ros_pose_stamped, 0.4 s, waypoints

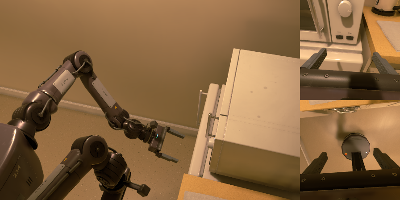R 439 69 1228, 0 0 -100, 0 -100 0, 110. L 533 438 949, 94 0 -34, 0 -100 0, 110. Camera 677 -248 2196, -21 57 -79, 96 28 -5
right_pose: {position: {x: 0.4391, y: 0.0686, z: 1.2285}, orientation: {x: 1.000, y: 0.000, z: -0.001, w: 0.001}}
right_gripper: {position: 0.1100}
left_pose: {position: {x: 0.5327, y: 0.4384, z: 0.9494}, orientation: {x: -0.820, y: 0.000, z: -0.572, w: 0.001}}
left_gripper: {position: 0.1098}

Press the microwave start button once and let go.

finished: true
